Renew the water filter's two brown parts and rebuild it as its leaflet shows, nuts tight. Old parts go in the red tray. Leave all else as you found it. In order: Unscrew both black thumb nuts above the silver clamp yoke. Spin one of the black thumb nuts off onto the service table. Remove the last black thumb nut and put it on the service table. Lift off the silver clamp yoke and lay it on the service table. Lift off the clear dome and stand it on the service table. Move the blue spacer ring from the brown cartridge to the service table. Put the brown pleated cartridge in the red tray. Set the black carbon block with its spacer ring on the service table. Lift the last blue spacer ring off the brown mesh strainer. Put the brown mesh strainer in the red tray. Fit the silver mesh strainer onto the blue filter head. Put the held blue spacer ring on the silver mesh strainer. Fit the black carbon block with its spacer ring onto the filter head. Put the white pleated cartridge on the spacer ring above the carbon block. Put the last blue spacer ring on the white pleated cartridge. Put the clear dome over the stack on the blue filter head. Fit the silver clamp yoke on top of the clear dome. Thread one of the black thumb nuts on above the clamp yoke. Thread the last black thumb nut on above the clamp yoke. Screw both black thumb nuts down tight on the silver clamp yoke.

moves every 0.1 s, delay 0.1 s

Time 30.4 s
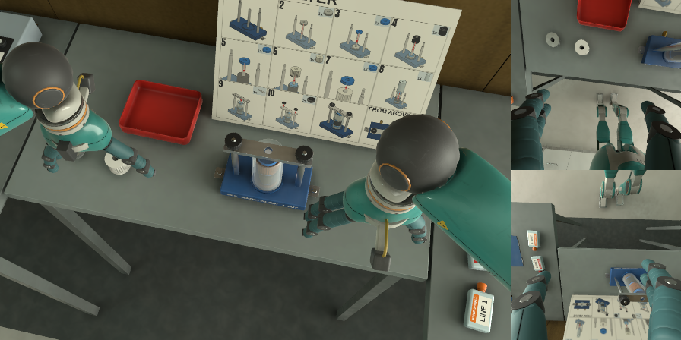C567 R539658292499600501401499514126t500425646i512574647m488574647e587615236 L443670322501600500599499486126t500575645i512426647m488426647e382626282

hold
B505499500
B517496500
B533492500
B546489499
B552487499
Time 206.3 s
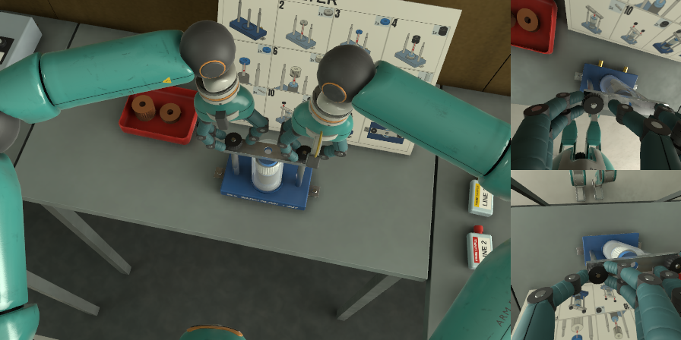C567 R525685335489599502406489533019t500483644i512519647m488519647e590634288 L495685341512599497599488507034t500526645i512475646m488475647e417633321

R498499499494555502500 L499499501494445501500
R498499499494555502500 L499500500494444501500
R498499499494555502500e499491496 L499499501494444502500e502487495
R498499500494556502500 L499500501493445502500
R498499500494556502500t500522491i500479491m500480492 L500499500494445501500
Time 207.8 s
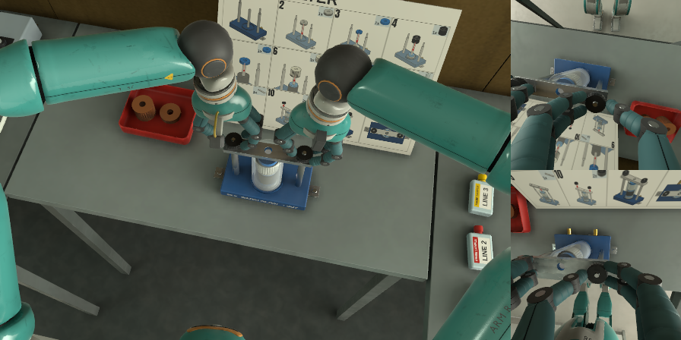C567 R524685335488599503597512480023t500479646i512520647m488519646e586621283 L494684341511599498401511505026t500522645i512479646m488480647e420614312

R500500500500502500500t500497499i500504500m500504500 Lt500497499i500501500m500502499
R500500500t500496500i500505500m500505501 L500500500t500486494i500509496m500510496
Lt500475489i500517493m500518493
R500500500501495500500 Lt500471486i500521491m500522491
R500500500503475500500 Lt500471485i500522491m500522490
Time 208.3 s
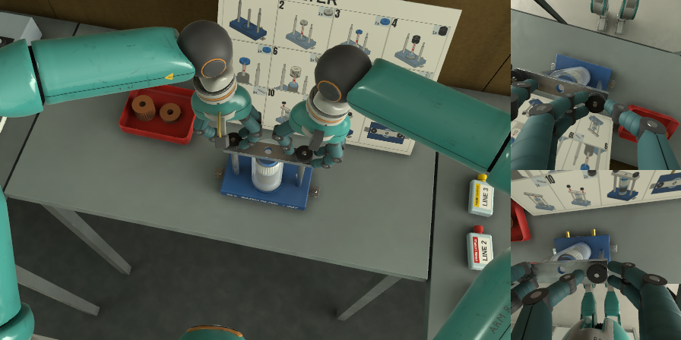C567 R523685335488599503596512476033t500475645i512525647m488525647e586620283 L494685341512599497401512501020t500519644i512482646m488483646e421613311

R500500499505456499500e503507502 L500500500501505500500m500523490
R501500499506447499500i500499500 L501500500503525501500t500472486m500522490
R501500499507445499500 L501500500505545502500t500473486
R501500500507445499500e504508502 L501500501505554503500
R500500500507445498500 L501500500505555503500
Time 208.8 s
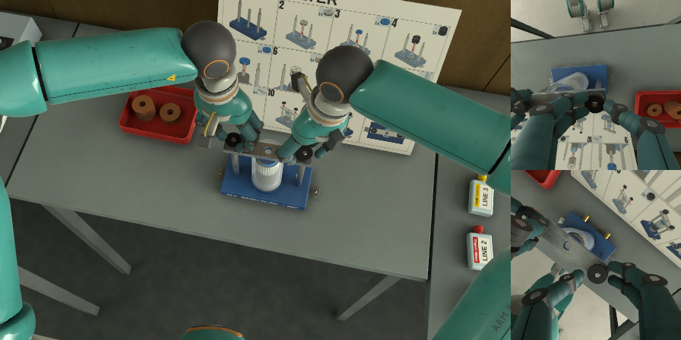C567 R524685334488599503582509556034t500474646i512525647m488525647e588625284 L494685341509600498410509544019t500519644i512482645m488483646e420616313

R500500500507444498500 L501500500504556503500
R500501499506445499500e503508502 L501500500503556503500
R501500500506445499500 L501500500503556503500e504507504
R501499500507445499500 L501500500503556503500
R501500500507445499500 L501500500502555503500
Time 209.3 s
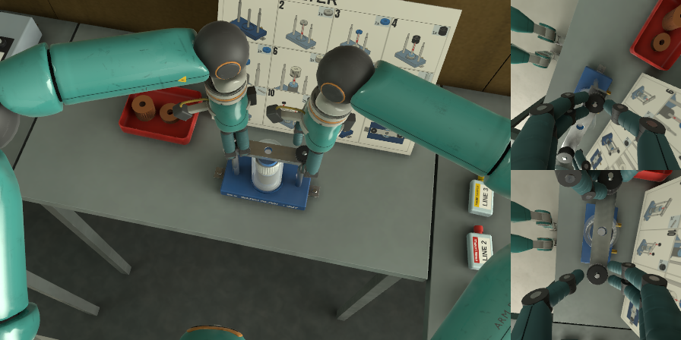C567 R524685334488599503495497600033t500474646i512525647m488525647e589628286 L494685341503600499491501600019t500519644i512482645m488484645e422621316

R501501500506445498500 L501500500501556502500
R500500501507445498500e501508503 L501500500501556500500
R500500501507445499500 L501500500500556500500
R500500500506444499500e501506502 L501500500500556500500e498508503
R501500501506445498500 L501500500500556499500
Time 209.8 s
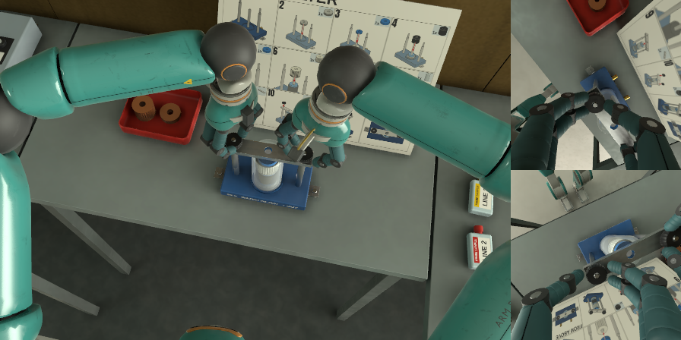C567 R524685334488599503413488547033t500474646i512525647m488525647e591634287 L494685341500600499581501559019t500519644i512482645m488484645e424627319

R500500501507445498500 L501500500500556499500
R500501501507445499500e500507503 L501500500500556499500
R500500501506444499500 L501500500500556499500
R500499501506444499500 L501500499500556499500
R500501501507445498500e500507503 L501500499499557499500e499508503
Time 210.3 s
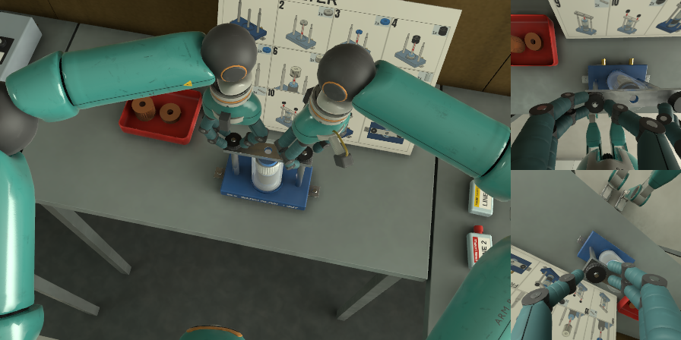C567 R524685335488599502414491449033t500474646i512525647m488525647e591637289 L494685340499600500593500462019t500519644i512482645m488484645e423632321

R500500501507445499500 L501500499499557499500
R499500500507445499500 L501500499499556499500
R499500500507445499500e499504502 L501500499499556499500
R499500500507445498500 L501500499499556500500
R500500500507445498500t500505500i500494500m500495500 L501500499499557500500e502506502
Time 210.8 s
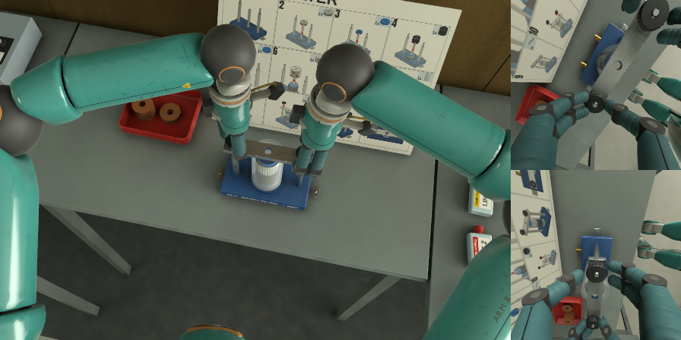C567 R524685335488599503498503400033t500474646i512525647m488525647e591641290 L494685341499600500516500401019t500519645i512482645m488484645e423636322

R500501500506445498500 L502500499498558500500
R500500500506450499500t500505500i500494500m500495500 L503500499498557499500t500472486i500524491m500518493
R501500500504469500500t500505500i500499500m500495500 L504501498499558499500
Rt500508497i500491497m500494498 L506500496499553499500t500474487i500526489m500510495e502503501
Rt500517493i500483494m500486495 L507500495499533500500t500477489i500526490m500505498
